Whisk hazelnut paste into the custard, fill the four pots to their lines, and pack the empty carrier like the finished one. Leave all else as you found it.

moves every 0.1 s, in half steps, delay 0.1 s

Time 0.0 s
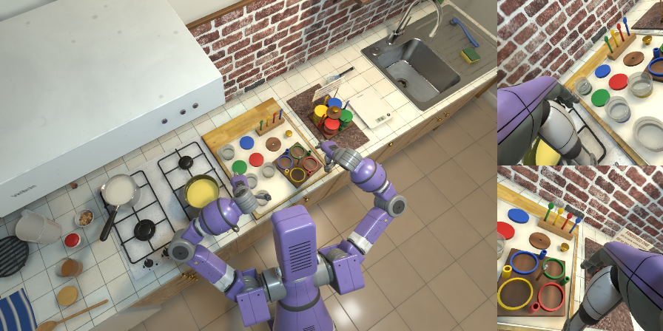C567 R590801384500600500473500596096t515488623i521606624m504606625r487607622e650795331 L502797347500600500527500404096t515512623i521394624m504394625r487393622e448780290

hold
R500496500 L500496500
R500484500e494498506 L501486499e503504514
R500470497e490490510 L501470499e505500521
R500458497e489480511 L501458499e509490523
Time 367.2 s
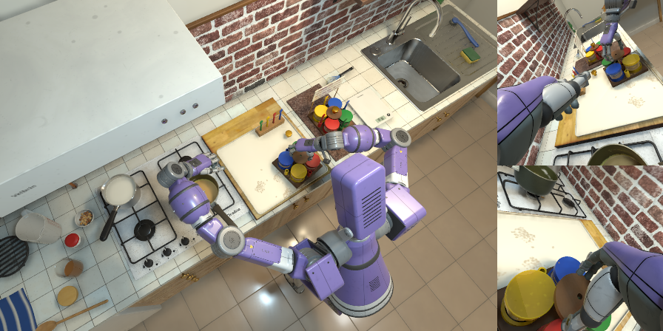C567 R568818395500600502407499536069t515504625i524586625m506588625r490543556e665786396 L467779359508600505435509424000t565405580i523420605m505416611r487421606e490750287

R499510499
R500512500
R500512500
R500512500
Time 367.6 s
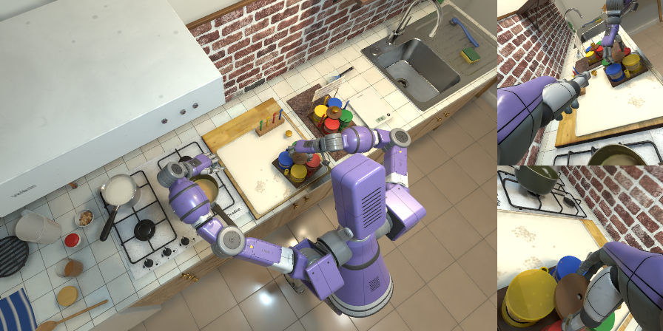C567 R568820395499600502407498536069t515504625i524586625m506588625r490543556e665786396 L467778359508600505435509424000t565405580i523420605m505416611r487421606e490750287

R500510500
R500510500
R500512500
R500512500
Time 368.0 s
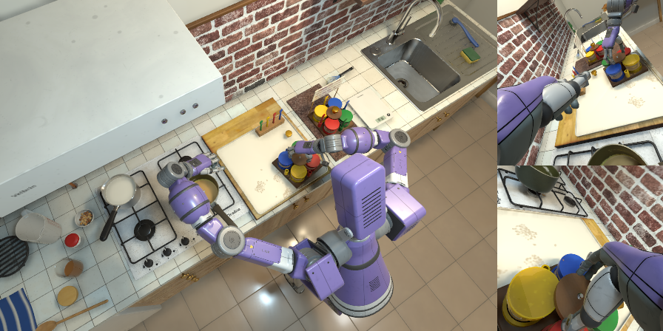C567 R568822395499600502407498536069t515504625i524586625m506588625r490543556e665787396 L467778359508600505435509424000t565405580i523420605m505416611r487421606e490750287

R500498500
hold
hold
hold
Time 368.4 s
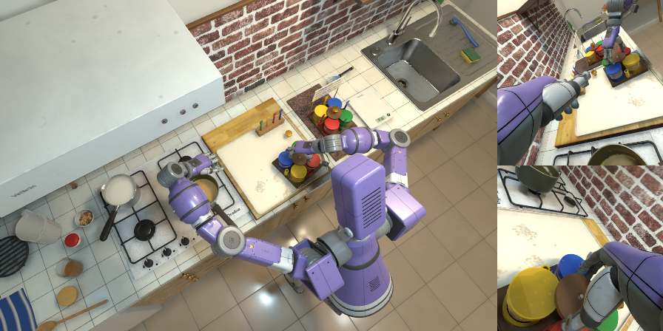C567 R568822395499600502407498536068t515504625i524586625m506588625r490543556e665787396 L467779359508600505435509424000t565405580i523420605m505416611r487421606e490750287

hold
hold
R500502500
R500506500
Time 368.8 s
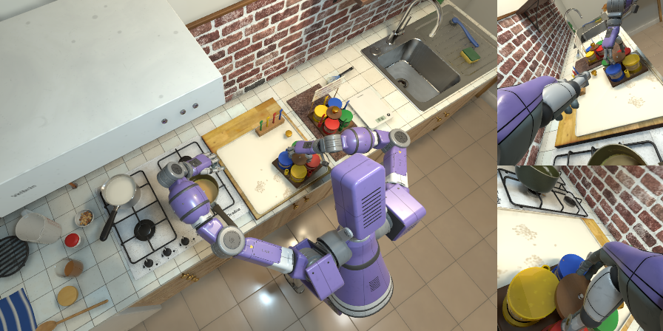C567 R568822395499600502407498536068t515504625i524586625m506588625r490543556e665787396 L467778359508600505435509424000t565405580i523420605m505416611r487421606e490750287

R500508500
R500510500
R500512500
R501514501
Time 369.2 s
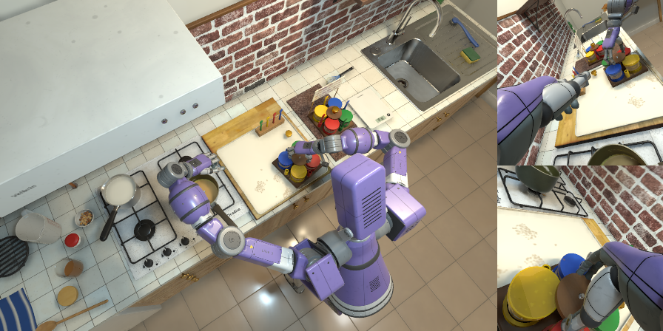C567 R568823395499600502407498536068t515504625i524585625m506588625r490543556e665788396 L467778359508600505435509424000t565405580i523420605m505416611r487421606e490750287

R501514501
hold
R501500501
hold
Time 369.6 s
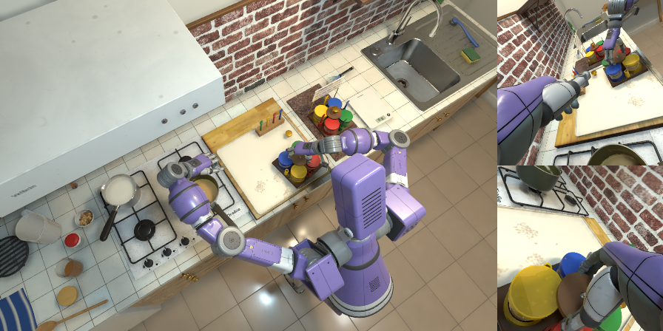C567 R568824395499600502407498536068t515504625i524585625m506588625r490543556e665789396 L467778359508600505435509424000t565405580i523420605m505416611r487421606e490750287

Rt498515500i499494500m501493500
hold
hold
hold
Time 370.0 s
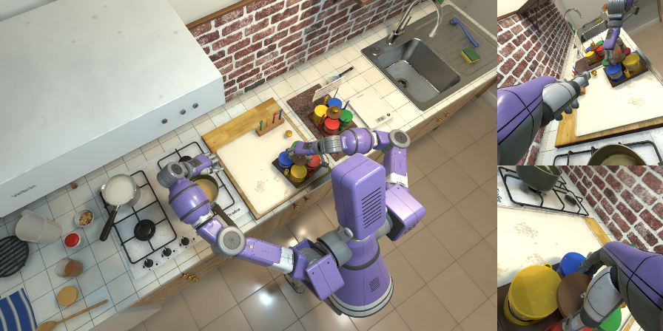C567 R568824395499600502407498536068t515504625i524585625m506589625r490543556e665788396 L467778359508600505435509424000t565405580i523420605m505416611r487421606e490750287

Rt499511500i499495500m500495500
Rt500504500i500498500m500498500
Rt500499500i500501500m500501500
Rt500499500i500501500m500501500
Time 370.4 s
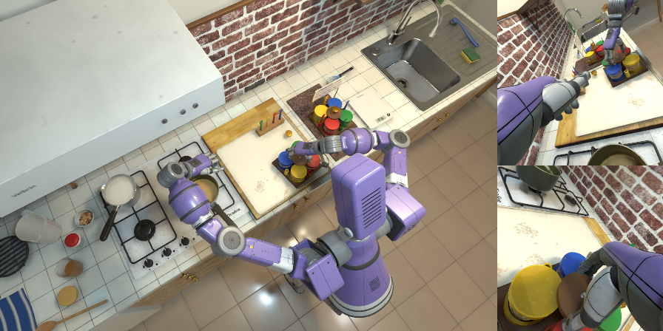C567 R568824395499600502407498536069t515503625i524586625m506589625r490543556e665788396 L467778359508600505435509424000t565405580i523420605m505416611r487421606e490750287

Rt500498500i500502500m500502500
R500500500t499498500i500503500m500503500
Rt500494500i499508500m500506500r500499502
Rt500492500i499512500m500508500r500499505
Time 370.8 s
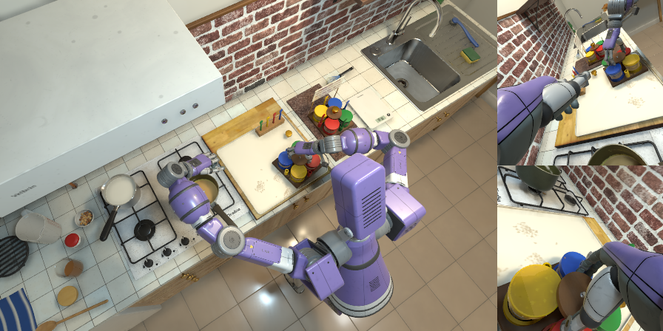C567 R568824395499600502407498536074t515501625i524589625m506592625r490543556e665788396 L467778359508600505435509424000t565405580i523420605m505416611r487421606e490750287

Rt500494500r500499505
Rt500498500i500505500r500499506
Rr500499505
Rr500499504
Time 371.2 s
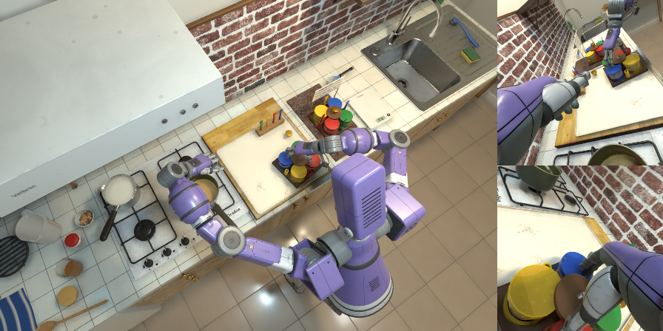C567 R568824395499600502407498536090t515494625i524600625m506599625r490541562e665788396 L467778359508600505435509424000t565405580i523420605m505416611r487421606e490750287

Rr500499503
hold
hold
hold
